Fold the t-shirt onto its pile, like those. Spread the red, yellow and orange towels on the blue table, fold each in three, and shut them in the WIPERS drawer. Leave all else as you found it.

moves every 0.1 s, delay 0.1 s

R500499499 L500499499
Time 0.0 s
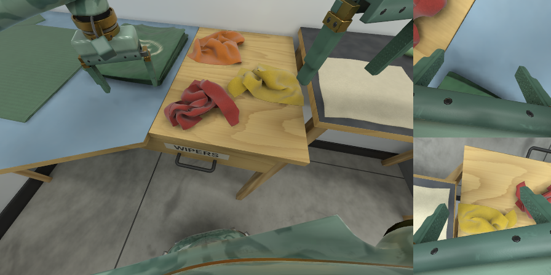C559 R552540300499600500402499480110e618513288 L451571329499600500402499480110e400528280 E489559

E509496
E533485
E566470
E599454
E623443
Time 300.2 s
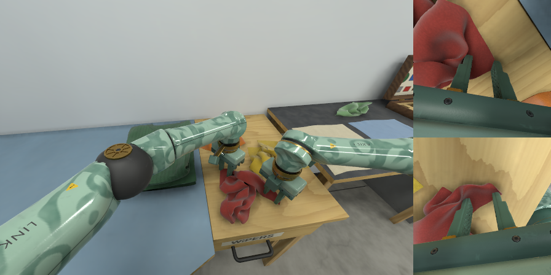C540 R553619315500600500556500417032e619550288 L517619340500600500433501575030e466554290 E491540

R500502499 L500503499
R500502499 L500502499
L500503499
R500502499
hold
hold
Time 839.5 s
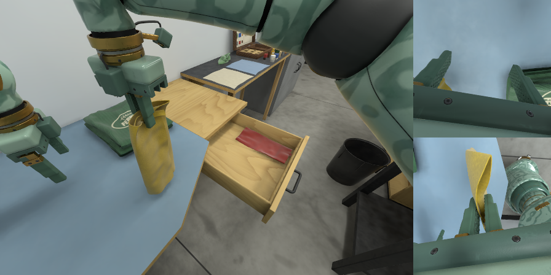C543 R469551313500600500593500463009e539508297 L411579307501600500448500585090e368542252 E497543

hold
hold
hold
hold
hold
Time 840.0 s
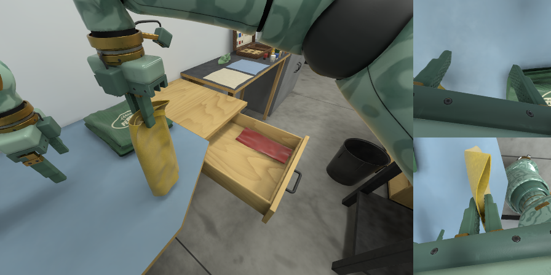C543 R469551313500600500593500463009e539507297 L411579307501600500448500585090e368542252 E497543

hold
hold
hold
hold
hold
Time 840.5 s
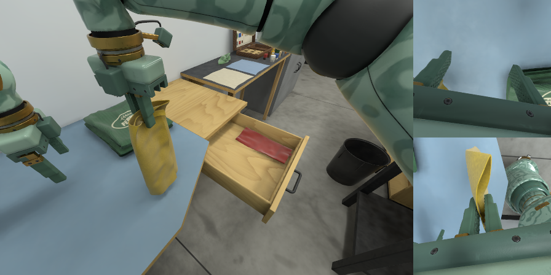C543 R469551313500600500593500463009e539507297 L411579307501600500448500585090e368542252 E497543

hold
hold
hold
hold
hold
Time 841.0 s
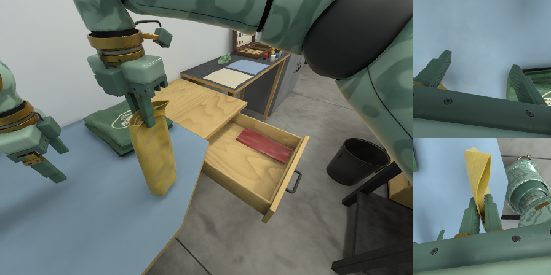C543 R469551313500600500593500463009e539507297 L411579307501600500448500585090e368542252 E497543

hold
hold
hold
hold
hold
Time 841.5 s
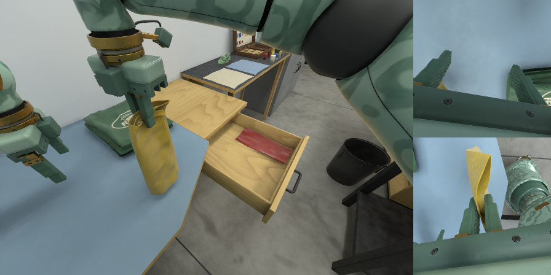C543 R469551313500600500593500463009e539507297 L411579307501600500448500585090e368542252 E497543

hold
hold
hold
hold
hold
hold
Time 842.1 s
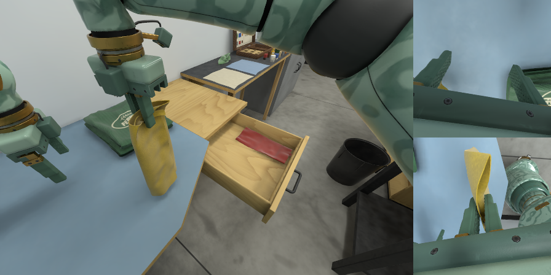C543 R469551313500600500593500463009e539507297 L411579307501600500448500585090e368542252 E497543

hold
hold
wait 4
B502499499
B505498498
B509497497
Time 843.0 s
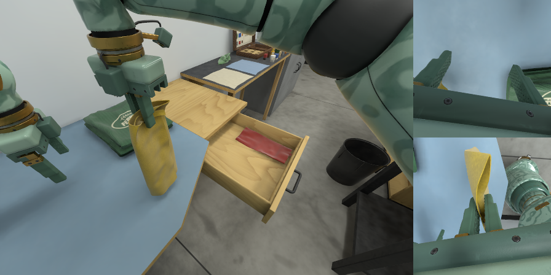C543 R469551313500600500593500463009e539508297 L411579307501600500448500585090e368542252 E497543

B511495496
B513494495
B516494494
B519493494
B520492493
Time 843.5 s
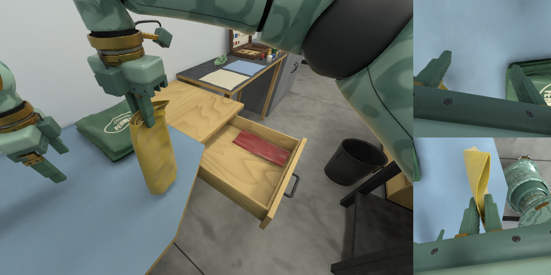C543 R469551313500600500593500463009e538508297 L411579307501600500448500585090e368542252 E497543

B522491492
B523490492
B524490492
B525490491
B526490491
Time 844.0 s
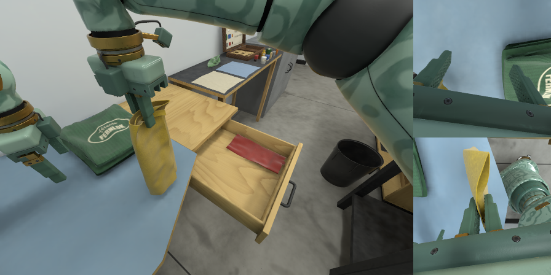C543 R469551313500600500593500463009e538507297 L411579307501600500448500585090e368542252 E497543

B526490491
B525489491
B524490491
B524491491
B523491492
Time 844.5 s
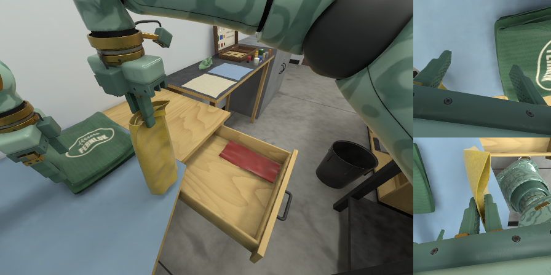C543 R469551313500600500593500463009e538507296 L411579307501600500448500585090e368542251 E497543

B521491493
B518492493
B516493494
B515494495
B512495496
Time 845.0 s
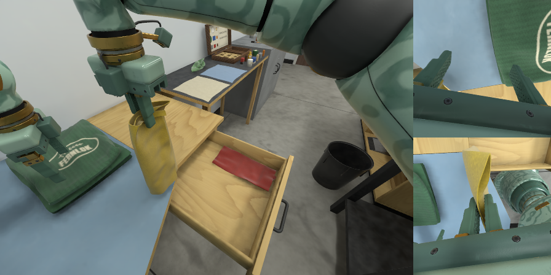C543 R469551313500600500593500463009e538508297 L411579307501600500448500585090e368542252 E497543

B509497497
B506498498
B503499499
hold
hold
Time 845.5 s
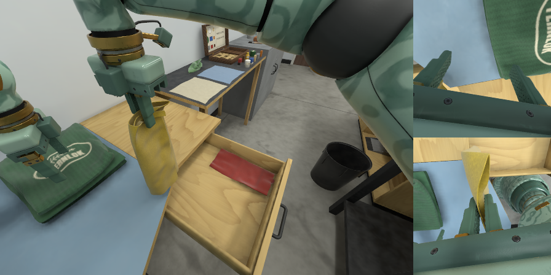C543 R469551313500600500593500463009e539507296 L411579307501600500448501585090e368542251 E497543

hold
hold
hold
hold
hold
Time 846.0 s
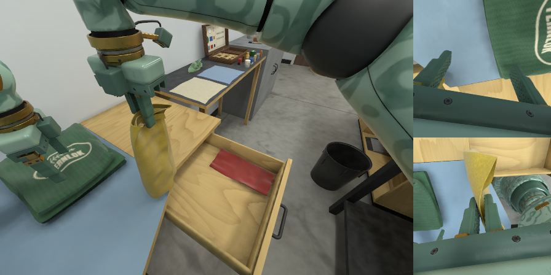C543 R469551313500600500593500463009e539507296 L411579307501600500448500585090e368542251 E497543

hold
hold
hold
R504499503500501500500
R507500507500502501500
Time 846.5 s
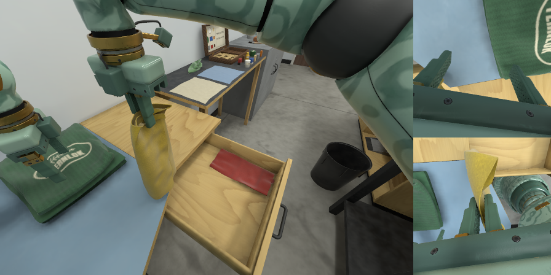C543 R469551313500600500593500463009e539507297 L411579307501600500448500585090e368542252 E497543

R511500512501503501500
R514500516501504501500
R515500517501505501500
R515501518501505501500
R514502517501505501500
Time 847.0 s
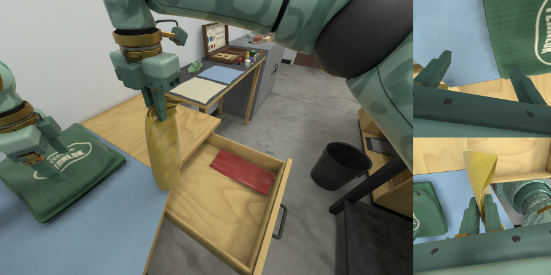C543 R474551320498600501591502458009e544508299 L411579307501600500448500585090e368542252 E497543

R513503516500505501500
R511503514501505501500
R509504513501505502500
R507506511501504502500
R506509510501502502500
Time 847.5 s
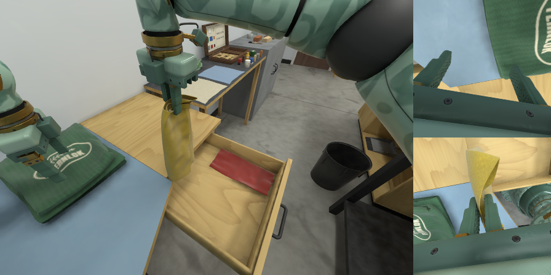C543 R481553329496600503586505449010e549510301 L411579307501600500448500585090e368542252 E497543

R504515510502501502500
R503520509
R501523507501500502500
R500523505502500502500
R499522503502500502500
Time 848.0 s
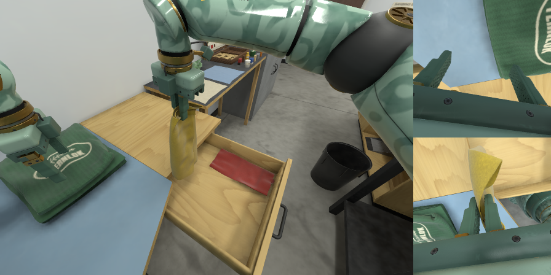C543 R483562334492600505585509447010e553517304 L411579307501600500448500585090e368542251 E497543

R499521501501500502500
R499521501
R499521500501499501500
R498519500
R499517500501500501500
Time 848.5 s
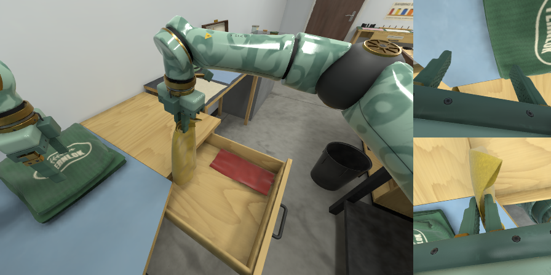C543 R482574335490599507584512448010e555524306 L411579307501600500448500585090e368542251 E497543

R499514500
R500509500500500501500
R500504499500500501500
hold
hold
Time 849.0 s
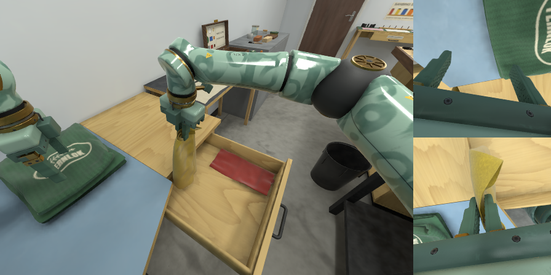C543 R481581335488599507584514448010e556529307 L411579307501600500448500585090e368542251 E497543

hold
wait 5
R499503501
R497506502
R496510502501500501500
R496512502
